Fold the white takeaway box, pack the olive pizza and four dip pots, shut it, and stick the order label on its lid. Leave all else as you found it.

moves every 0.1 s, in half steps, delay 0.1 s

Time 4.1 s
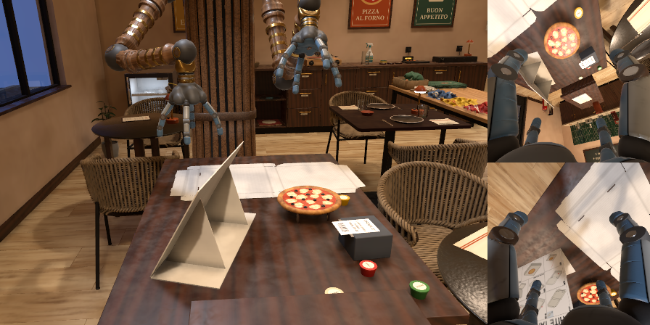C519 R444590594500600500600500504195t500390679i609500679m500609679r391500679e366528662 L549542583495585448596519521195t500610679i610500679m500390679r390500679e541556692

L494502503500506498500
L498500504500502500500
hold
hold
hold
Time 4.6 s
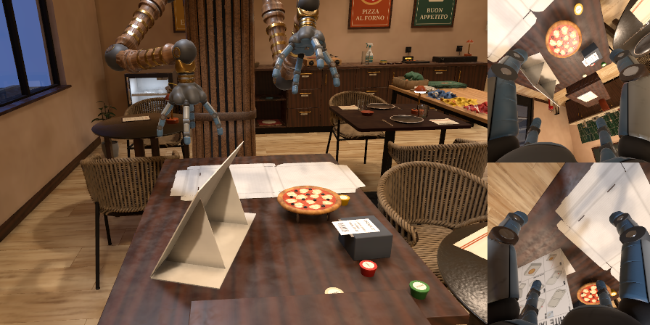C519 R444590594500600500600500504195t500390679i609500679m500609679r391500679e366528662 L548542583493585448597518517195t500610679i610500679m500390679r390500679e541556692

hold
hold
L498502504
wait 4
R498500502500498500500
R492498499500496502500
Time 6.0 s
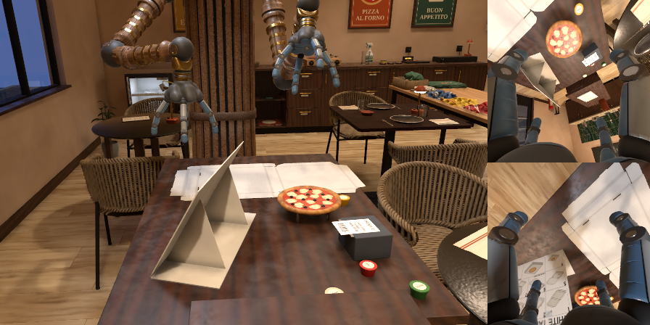C519 R438587592496600500599504515195t500390679i609500679m500609679r391500679e362523660 L547542583493585448597518517195t500610679i610500679m500390679r390500679e541556693

R457480491503482508500e476462483
R451480492503478510500e474458485
R445476492503476510500e472452485
R439474491505476511500e470448485
R435472491507474513500e468444484
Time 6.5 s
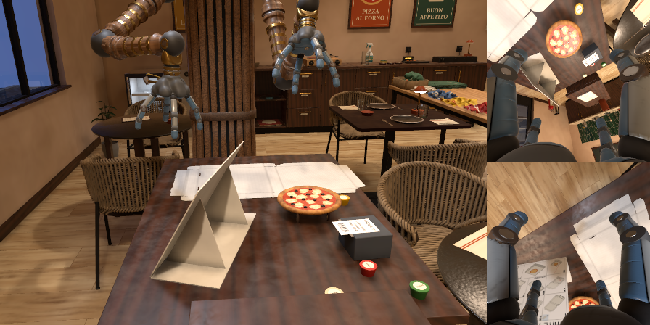C519 R423581589486599501593512536195t500390679i609500679m500609679r391500679e354511656 L547542583493585448597518517195t500610679i610500679m500390679r390500679e541556693

R428470492509474513500e468440484
R424466494511474513500e465436488
R420464497511474513500e467434490
R415464501512474515500e467430492
R411460502514474516500e468428494
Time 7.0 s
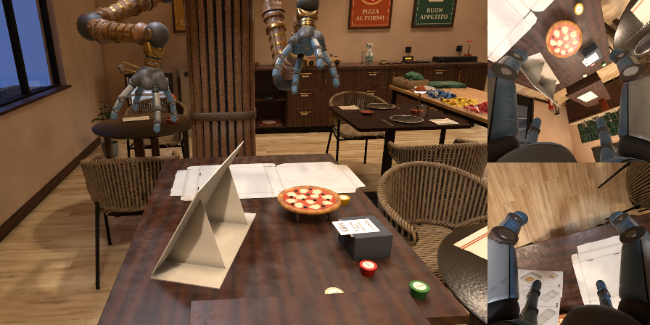C519 R399571587471596505576519562195t500390679i609500679m500609679r391500679e344493653 L547542583493585448597518517195t500610679i610500679m500390679r390500679e541556693

R411458504515476514500e468424496
R411456506517478514500e470428501
R411456508517478514500e474428501
R410454510519480514500e478426502
R412452514519482512500e479426504
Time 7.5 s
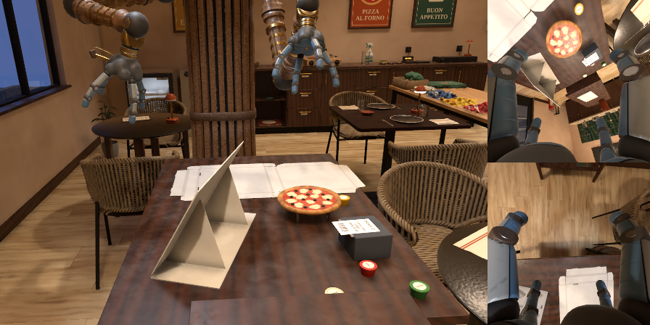C519 R376560589459590511560518578195t500390679i609500679m500609679r391500679e335473654 L547542583493585448597518517195t500610679i610500679m500390679r390500679e541556693

R416452517519484512500e481432508
R417450519519486510500e483436510
R421452519519486510500e485436510
R427454520517488510500e489440511 L502502504e500500496
R431456522517490508500e489446513
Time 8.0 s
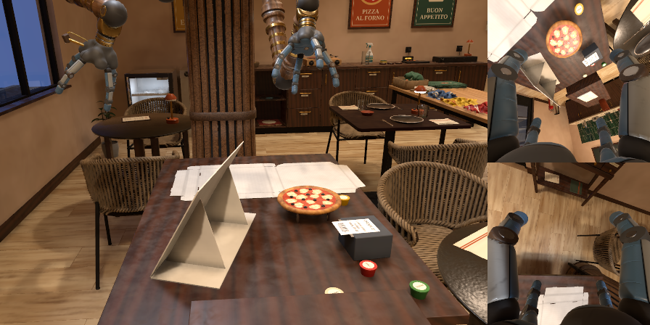C519 R353546593448583519546508588195t500390679i609500679m500609679r391500679e329455658 L547542584493585448597518517195t500610679i610500679m500390679r390500679e541556693

R437456521515492506500e490448513
R445460522513494506500e495454509
R451464521513494506500e497458510
R460468518512496503500e499468506
R466474516510498503500e499472506
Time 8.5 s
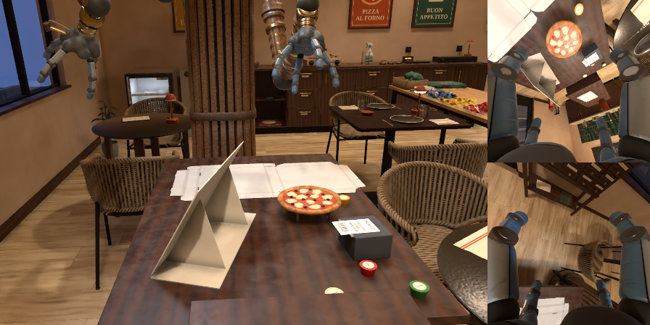C519 R338535598443578526540498591195t500390679i609500679m500609679r391500679e326442662 L547542584493585448597518517195t500610679i610500679m500390679r390500679e541556693

R474480515508498503500e502474504
R481484512506498503500
R487488509504498502500
hold
hold
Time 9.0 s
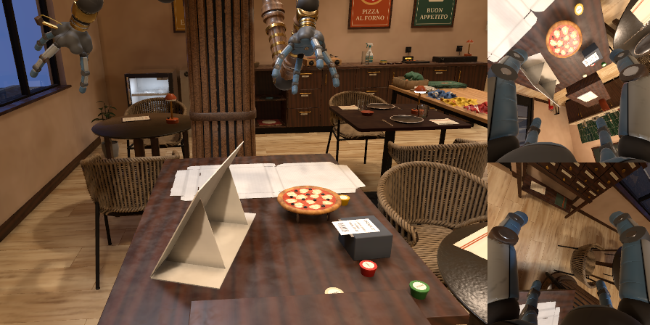C519 R333531600441576529539495592195t500390679i609500679m500609679r391500679e326438663 L547542584493585448597518517195t500610679i610500679m500390679r390500679e541556693

hold
hold
hold
R502500504
hold
R502500504
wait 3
Lt500482507i491499504m500509504r509500504
Lt500443513i469498511m500531511r531499511
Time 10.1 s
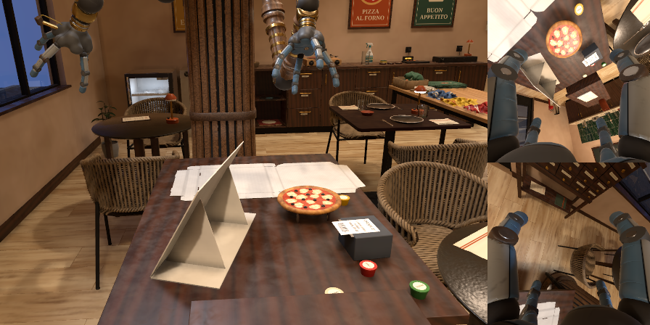C519 R333531601441576529539495592195t500390679i609500679m500609679r391500679e326438663 L547542584493585448597518517195t500609679i610500679m500390679r390500679e541556693

Lt500408504i444496512m499556512r556497512
Lt500389478i434496507m499566507r566497507
Lt500417468i454497502m499546502r546498502
Lt500455475r524499499
hold
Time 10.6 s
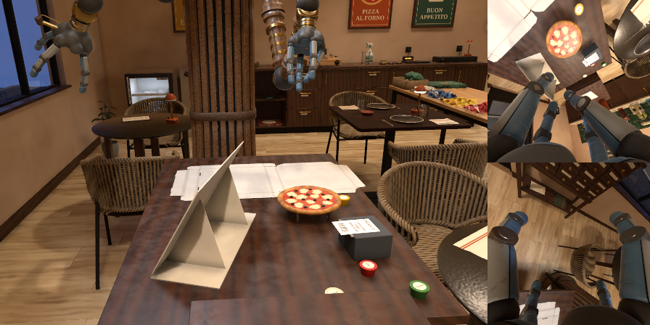C519 R333531601441576529539495592195t500390679i609500679m500609679r391500679e326438663 L547542584493585448597518517001t500479666i542495691m499458691r458497691e541556693

Lt500500501i494500497m500506497r506500497
Lt500507505i490502484m501510484r509501484
Lt500518513i492504462m501508462r508503462
Lt500521514i502504450m501498449r498503450
Lt500519513i506503460m501500457r495502460
